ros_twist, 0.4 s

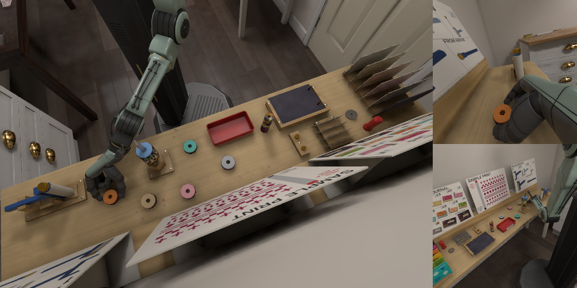R -43 -642 19, 25 -69 -68, -94 -34 0, 34, tips 19 19 149, 19 92 150, 8 52 89, -13 48 79. Base. Camera 359 -653 740, -12 34 -93, 97 22 -4

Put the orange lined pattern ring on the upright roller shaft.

twist: {linear: {x: 0.000, y: 0.000, z: -0.004}, angular: {x: 0.00, y: 0.00, z: 0.00}}
gripper: {position: 0.014}
thumb: {thumb_x: 0.003, thumb_y: 0.032, thumb_z: -0.006}
index: {index_x: 0.004, index_y: -0.037, index_z: -0.007}
middle: {middle_x: 0.000, middle_y: 0.000, middle_z: -0.006}
ring: {ring_x: 0.000, ring_y: 0.001, ring_z: -0.008}
cmd_vel: {linear: {x: 0.000, y: 0.000}, angular: {z: 0.000}}
